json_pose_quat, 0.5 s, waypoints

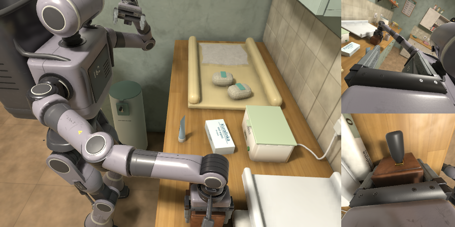R 573 -483 44, 1 0 -100, -100 -8 -1, 94. L 253 105 361, 22 -97 -7, -94 -23 27, 94. Camera 507 -830 708, -8 76 -65, 99 10 0
{"right": {"position": [0.573, -0.483, 0.044], "rotation": [0.001, -0.734, 0.679, -0.003], "gripper": 0.094}, "left": {"position": [0.253, 0.105, 0.361], "rotation": [0.495, 0.627, -0.376, 0.469], "gripper": 0.094}}

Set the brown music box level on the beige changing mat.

{"right": {"position": [0.573, -0.483, 0.038], "gripper": 0.054}}
